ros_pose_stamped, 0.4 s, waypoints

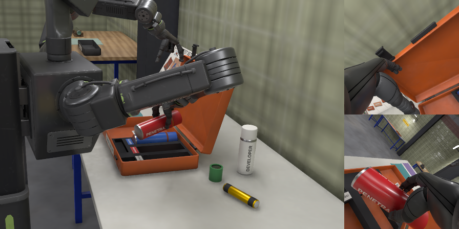R 395 65 145, 5 26 -96, -17 95 25, 45, tips 13 9 105, 20 67 105, 6 67 105, -9 36 47, -18 35 42. L 517 269 305, 0 0 -100, -100 0 0, 81, tips 13 11 103, 20 -89 104, 5 -90 105, -8 -33 56, -18 -32 50. Base. Camera -178 -1089 607, 44 84 -32, 89 -45 5
right_pose: {position: {x: 0.3950, y: 0.0649, z: 0.1446}, orientation: {x: -0.082, y: 0.988, z: 0.129, w: 0.034}}
right_gripper: {position: 0.0452}
right_thumb: {thumb_x: 0.0127, thumb_y: 0.0092, thumb_z: 0.1046}
right_index: {index_x: 0.0197, index_y: 0.0669, index_z: 0.1054}
right_middle: {middle_x: 0.0056, middle_y: 0.0671, middle_z: 0.1052}
right_ring: {ring_x: -0.0088, ring_y: 0.0357, ring_z: 0.0471}
right_little: {little_x: -0.0184, little_y: 0.0349, little_z: 0.0424}
left_pose: {position: {x: 0.5173, y: 0.2687, z: 0.3047}, orientation: {x: 0.708, y: -0.707, z: -0.001, w: 0.001}}
left_gripper: {position: 0.0806}
left_thumb: {thumb_x: 0.0127, thumb_y: 0.0106, thumb_z: 0.1032}
left_index: {index_x: 0.0198, index_y: -0.0890, index_z: 0.1043}
left_middle: {middle_x: 0.0053, middle_y: -0.0895, middle_z: 0.1052}
left_ring: {ring_x: -0.0084, ring_y: -0.0334, ring_z: 0.0559}
left_little: {little_x: -0.0182, little_y: -0.0325, little_z: 0.0505}
base: {forward: 0.0000, left: 0.0000, turn_left: 0.000}

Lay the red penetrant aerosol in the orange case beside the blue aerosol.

right_pose: {position: {x: 0.4250, y: 0.0982, z: 0.1043}, orientation: {x: 0.075, y: 0.997, z: -0.001, w: 0.014}}
right_gripper: {position: 0.0302}
right_thumb: {thumb_x: 0.0147, thumb_y: 0.0405, thumb_z: 0.0969}
right_index: {index_x: 0.0189, index_y: 0.0509, index_z: 0.1024}
right_middle: {middle_x: 0.0046, middle_y: 0.0509, middle_z: 0.1002}
right_ring: {ring_x: -0.0090, ring_y: 0.0359, ring_z: 0.0471}
right_little: {little_x: -0.0181, little_y: 0.0349, little_z: 0.0423}
left_pose: {position: {x: 0.5173, y: 0.2692, z: 0.3047}, orientation: {x: 0.707, y: -0.707, z: 0.000, w: 0.001}}
left_thumb: {thumb_x: 0.0126, thumb_y: 0.0103, thumb_z: 0.1033}
left_index: {index_x: 0.0199, index_y: -0.0890, index_z: 0.1043}
left_middle: {middle_x: 0.0049, middle_y: -0.0895, middle_z: 0.1053}
left_ring: {ring_x: -0.0085, ring_y: -0.0336, ring_z: 0.0556}
left_little: {little_x: -0.0181, little_y: -0.0325, little_z: 0.0504}
base: {forward: 0.0000, left: -0.0001, turn_left: 0.000}
